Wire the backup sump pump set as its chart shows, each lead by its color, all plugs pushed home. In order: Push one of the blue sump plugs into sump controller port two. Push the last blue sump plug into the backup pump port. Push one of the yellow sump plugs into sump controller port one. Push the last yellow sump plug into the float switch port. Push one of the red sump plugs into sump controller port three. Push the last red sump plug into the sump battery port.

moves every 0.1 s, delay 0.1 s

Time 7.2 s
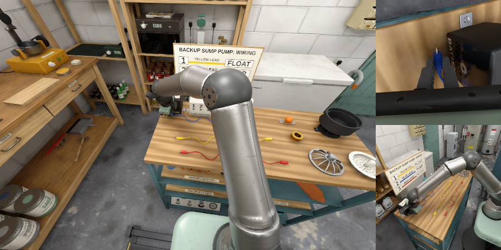C547 R477636398507594532526467591013e521541313

R512472482495529505500
R524479485495529506500
R533489490495529506500
R537496493495529506500
R538500496495529506500
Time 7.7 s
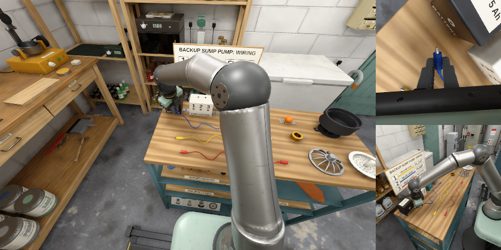C547 R486623389510598519572479567013e524535305

R539501496496529506500
R538502496496529506500
R537502498495529506500
R535506502495529506500
R532511506496527506500
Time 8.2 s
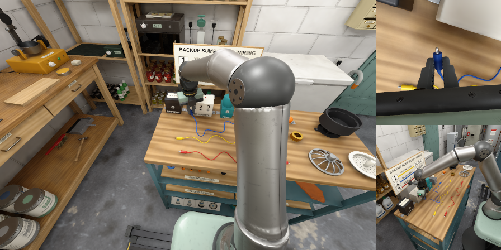C547 R507624387506600506598493519013e532532304

R522515511497520504500
R511516514498511502500
R504510509499505501500
R502503503
hold
